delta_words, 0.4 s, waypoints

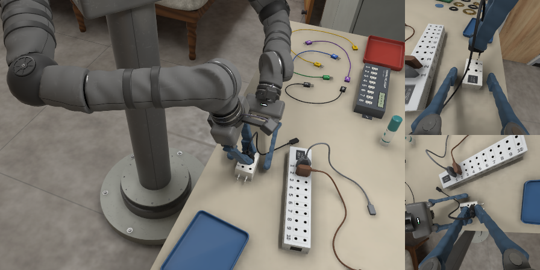R 104 663 562, 33 93 14, -35 25 -90, 13. L 121 737 609, -29 59 -76, -93 0 36, 78. Camera 762, 0 73 68, 100 0 0

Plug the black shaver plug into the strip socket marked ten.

R right 10 up 40 near 20 close 13 L right 30 up 50 away 30 cw 1
